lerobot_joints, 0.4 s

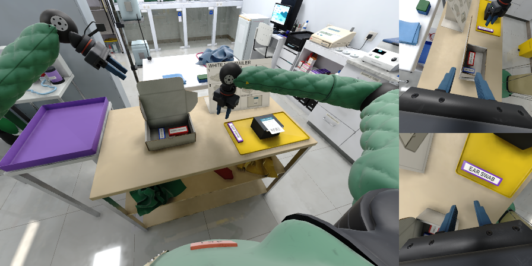R joints 77 60 -81 121 -99 89 -68, 664 -272 963, 3 1 -100, -79 -62 -3, 39. L joints 71 44 -52 102 103 -85 -35, 788 143 1163, 0 -62 -79, -100 0 0, 45. Torso joints 685. Base. Head -14 47. Camera 141 -20 1443, 65 -16 -74, -24 -97 0
{"right_j1.pos": 76.8, "right_j2.pos": 59.6, "right_j3.pos": -81.0, "right_j4.pos": 120.8, "right_j5.pos": -98.7, "right_j6.pos": 89.5, "right_j7.pos": -67.5, "right_grip.pos": 35, "left_j1.pos": 70.6, "left_j2.pos": 44.2, "left_j3.pos": -51.9, "left_j4.pos": 101.9, "left_j5.pos": 103.2, "left_j6.pos": -85.0, "left_j7.pos": -35.0, "left_grip.pos": 41, "t1.pos": 685.1, "forward.pos": 0.0, "left.pos": 0.0, "turn_left.pos": 0.0, "pan.pos": -13.9, "tilt.pos": 47.0}

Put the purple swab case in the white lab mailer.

{"right_j1.pos": 76.3, "right_j2.pos": 63.1, "right_j3.pos": -81.6, "right_j4.pos": 121.0, "right_j5.pos": -98.0, "right_j6.pos": 88.9, "right_j7.pos": -101.2, "right_grip.pos": 35, "left_j1.pos": 70.6, "left_j2.pos": 44.2, "left_j3.pos": -51.9, "left_j4.pos": 101.8, "left_j5.pos": 103.2, "left_j6.pos": -85.0, "left_j7.pos": -35.0, "left_grip.pos": 41, "t1.pos": 685.1, "forward.pos": 0.0, "left.pos": 0.0, "turn_left.pos": 0.0, "pan.pos": -13.9, "tilt.pos": 47.0}
